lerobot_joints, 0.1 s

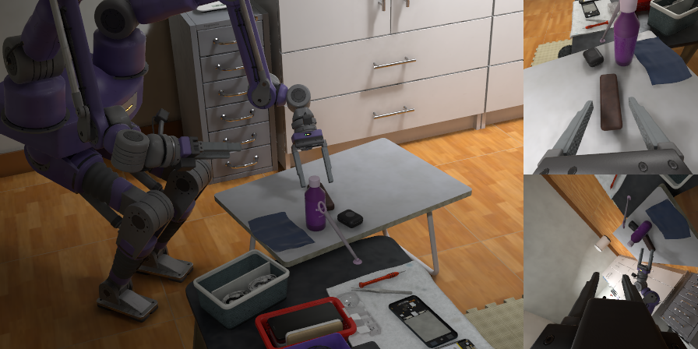R joints 25 36 149 79 80 42, 461 -179 314, 51 80 -31, -76 25 -60, 42. L joints 15 63 157 46 64 100, 500 190 49, 43 -51 -74, -77 -64 0, 66. Torso joints 94. Camera 1264 -1478 1095, -43 76 -48, 89 46 -7
{"right_j1.pos": 24.9, "right_j2.pos": 35.8, "right_j3.pos": 149.4, "right_j4.pos": 79.2, "right_j5.pos": 80.0, "right_j6.pos": 41.8, "right_grip.pos": 52, "left_j1.pos": 14.9, "left_j2.pos": 63.5, "left_j3.pos": 157.3, "left_j4.pos": 45.8, "left_j5.pos": 64.4, "left_j6.pos": 99.9, "left_grip.pos": 82, "t1.pos": 94.1}

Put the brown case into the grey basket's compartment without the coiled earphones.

{"right_j1.pos": 24.8, "right_j2.pos": 35.7, "right_j3.pos": 149.5, "right_j4.pos": 79.0, "right_j5.pos": 79.7, "right_j6.pos": 41.4, "right_grip.pos": 52, "left_j1.pos": 14.8, "left_j2.pos": 63.9, "left_j3.pos": 157.2, "left_j4.pos": 45.7, "left_j5.pos": 64.5, "left_j6.pos": 100.2, "left_grip.pos": 82, "t1.pos": 94.1}
